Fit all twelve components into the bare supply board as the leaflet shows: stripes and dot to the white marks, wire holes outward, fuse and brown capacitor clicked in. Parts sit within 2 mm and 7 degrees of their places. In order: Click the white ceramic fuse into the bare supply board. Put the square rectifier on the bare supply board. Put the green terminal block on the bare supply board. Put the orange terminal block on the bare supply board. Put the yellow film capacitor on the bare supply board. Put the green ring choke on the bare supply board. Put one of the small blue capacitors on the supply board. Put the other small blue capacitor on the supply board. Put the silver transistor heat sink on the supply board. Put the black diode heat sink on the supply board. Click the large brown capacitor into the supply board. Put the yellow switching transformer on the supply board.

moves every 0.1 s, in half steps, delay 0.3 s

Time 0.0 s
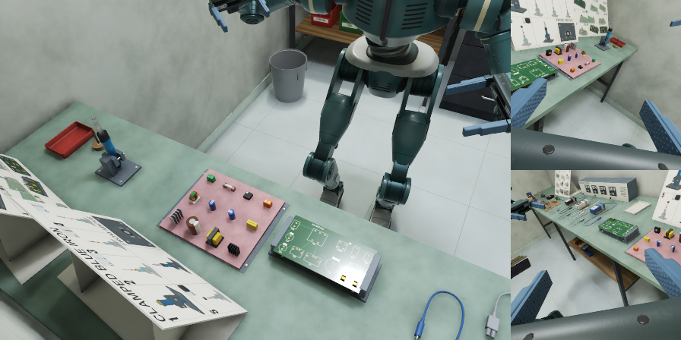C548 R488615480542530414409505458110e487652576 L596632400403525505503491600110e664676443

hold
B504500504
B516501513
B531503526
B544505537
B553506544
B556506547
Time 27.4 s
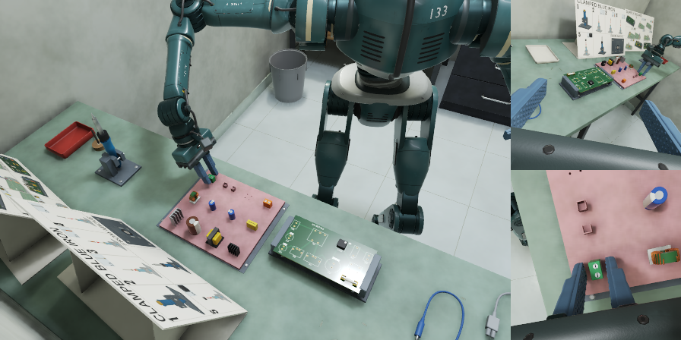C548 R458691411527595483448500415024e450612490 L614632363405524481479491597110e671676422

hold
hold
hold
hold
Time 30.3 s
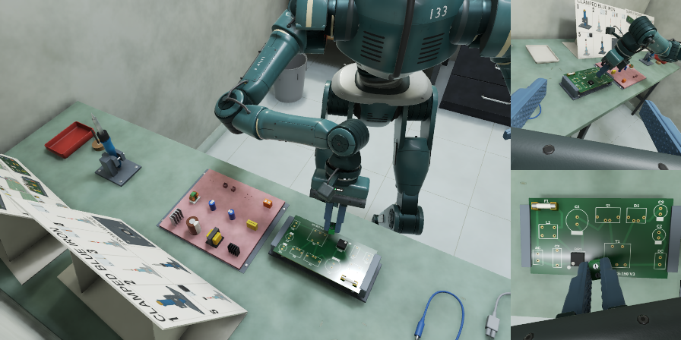C548 R536676355488595471407500538012e489642415 L614632363405525481479491597110e671676422

R528512477e528486483
R515514488e515500494
R507514495500500498500
R502514500
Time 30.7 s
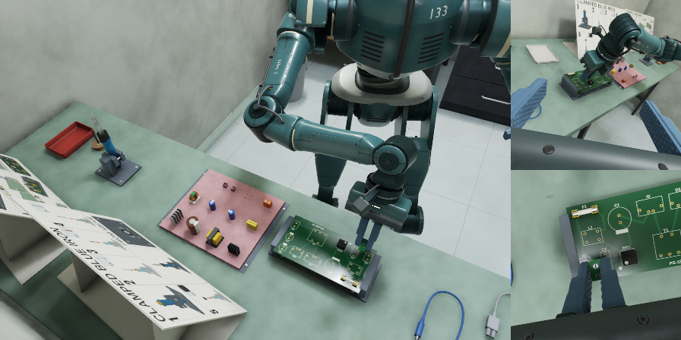C548 R548677347482595473415499552012e501638408 L615632363405524481479491597110e671676422

R500510500
hold
hold
hold
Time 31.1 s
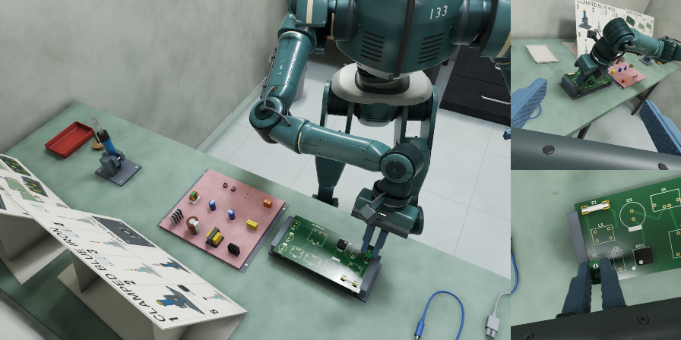C548 R550680346483595472415500552012e502639408 L614632363405525481479491597110e671676422

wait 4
R500506500
R500510500
R500510500
R502508500
R502506500
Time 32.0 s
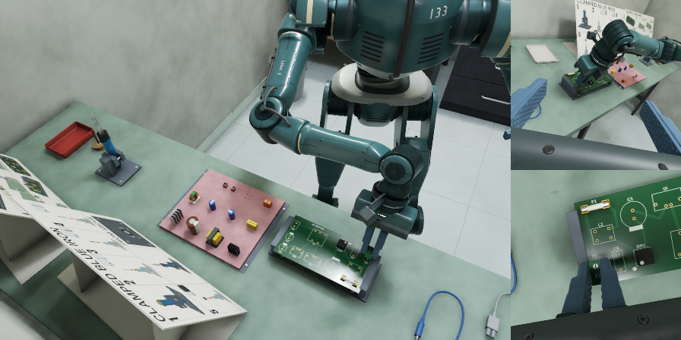C548 R550681346483595473415500552012e502640408 L614632363405524482479491597110e671676422

R500506500
R500506500
R500506500
hold
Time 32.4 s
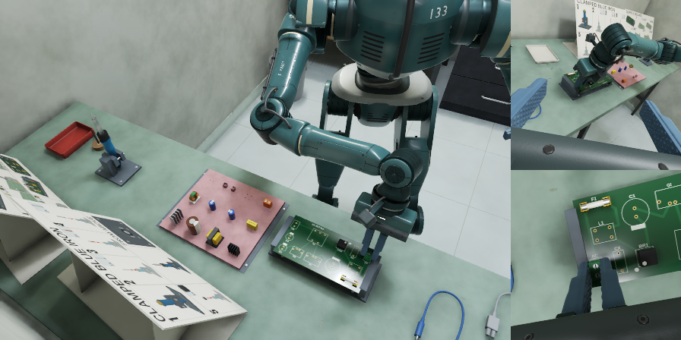C548 R550683345483595472415500552012e502640408 L614632363405524482479491597110e671676422

hold
R500504500502500500510
R500504500500500500506
R500502500500500500500
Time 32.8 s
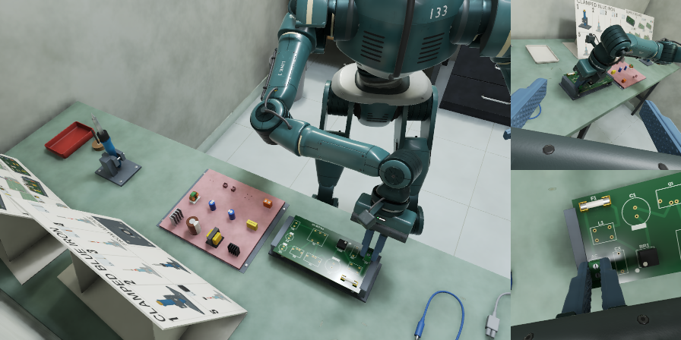C548 R550683345483595472415500552012e502641408 L614632364405524481479491597110e671676422

hold
R498486502
R496466502
R478460517
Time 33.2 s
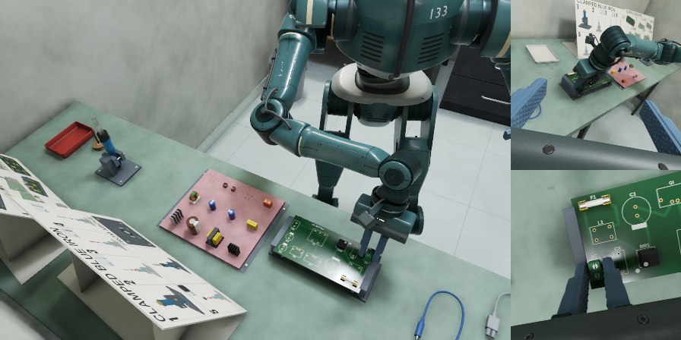C548 R550684346483595473415500552018e502641408 L614632363405524482479491597110e671676422

R448472542
R426486559502500500514
R419496564
R419500566
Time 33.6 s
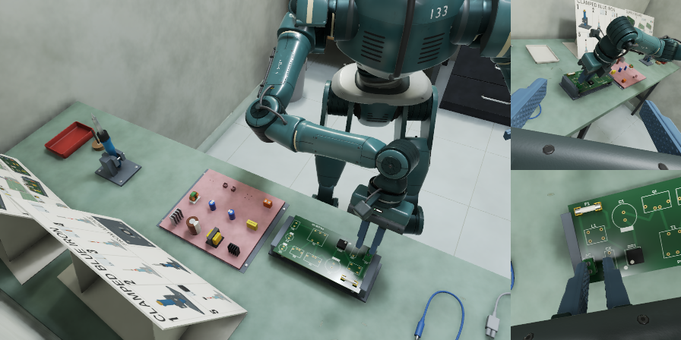C548 R544677350483595473415500552018e495639410 L615632363405524482479491597110e671676422

R419500566
R417502568502500498500
R419502566
R419504566504500500500
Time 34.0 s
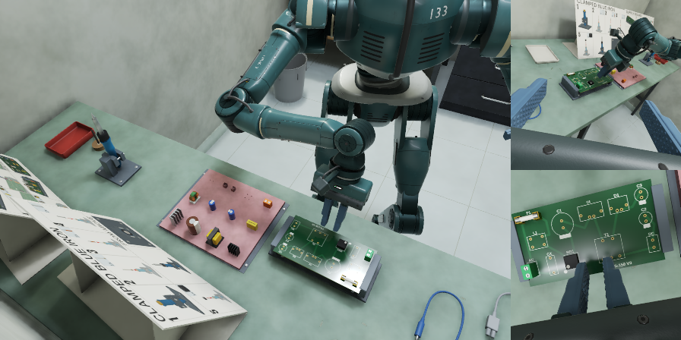C548 R526676364483595473415500552027e477640423 L615632363405524482479491597110e671676422

R419506566
R424510561
R434518554
R450524540502500500500
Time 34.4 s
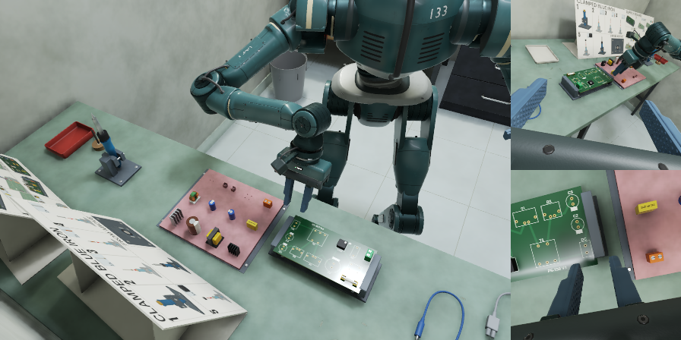C548 R508677378484595474414500552032e461638442 L615632363405524482479491597110e671676422

R469528526
R483526514
R493522507
R496516502
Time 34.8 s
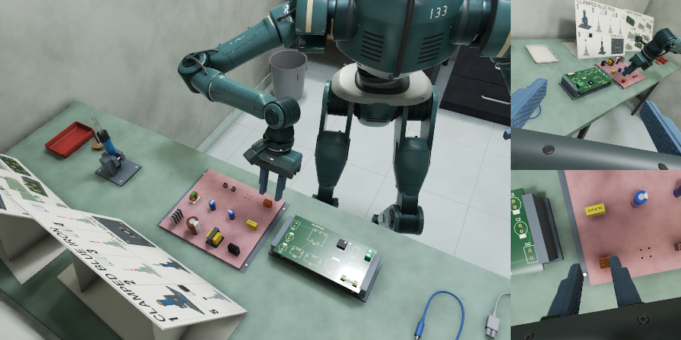C548 R497682387484595474414500552032e454635456 L614632364405524482479491597110e671676422

R498510500
R500506498
hold
hold
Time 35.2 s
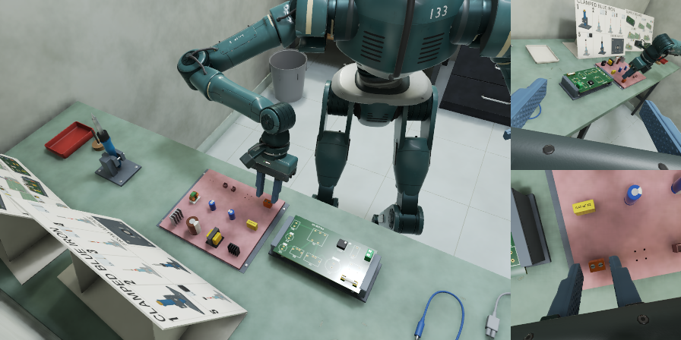C548 R496685388484595475414500552032e454635458 L614632363405524482479491597110e671676422

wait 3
R500510502
R500520502
R500522500
R500518500
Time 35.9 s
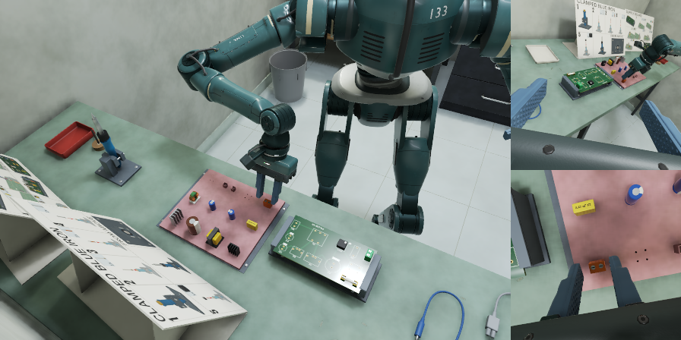C548 R496686388484595475414500552032e454636458 L614632363405524481479491597110e671676422

R500514500
R500508500
R500504500
hold
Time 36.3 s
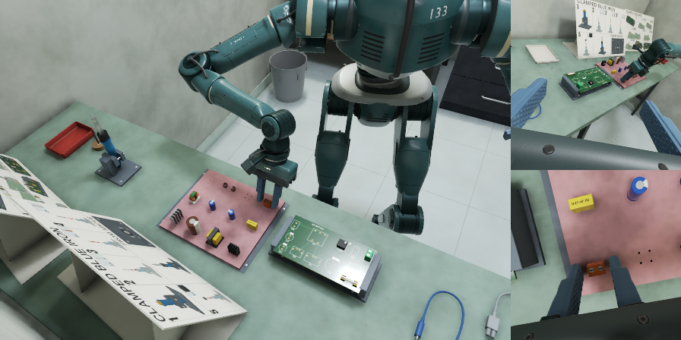C548 R496691388484595475415500552032e455637458 L614632363405524481479491597110e671676422

R500500502500500500468
hold
R500500500
hold
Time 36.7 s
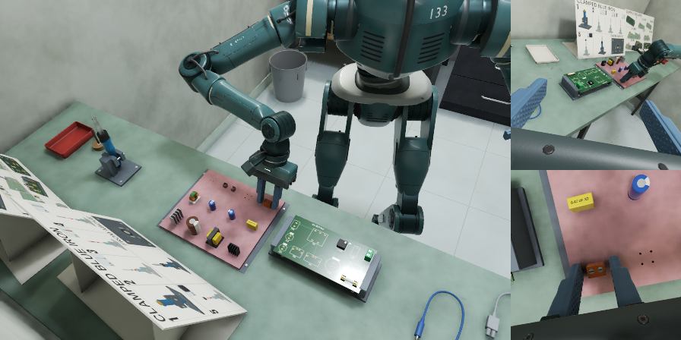C548 R496691388484595475415500552029e455637458 L614632363405524481479491597110e671676422

hold
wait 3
R500490500
R500478500500496500500
R502466498500478500500
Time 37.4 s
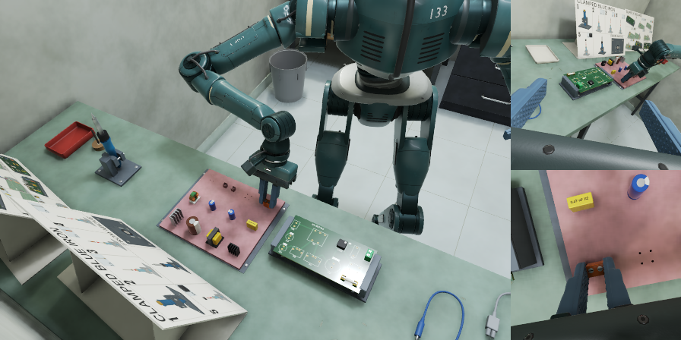C548 R496691388484595475415500552019e455637458 L614632363405524481479491597110e671676422

R505458493500460500500
R509458487502448498500
R512464483502440500500
R518472478500438500500
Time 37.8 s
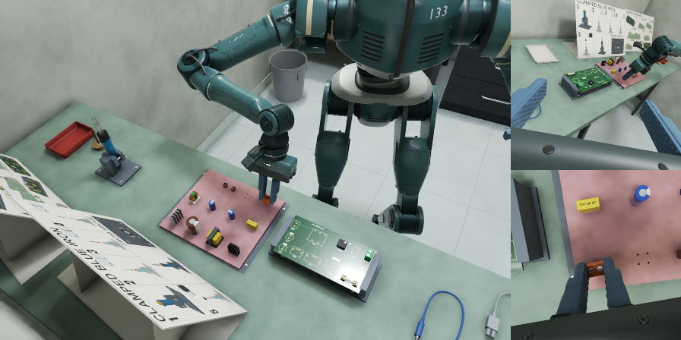C548 R497683387490595472405500533019e453634459 L614632363405524482479491597110e671676422

R523478473500438500500
R527486469500438498500
R527492469500438500500
R527498469500436500500
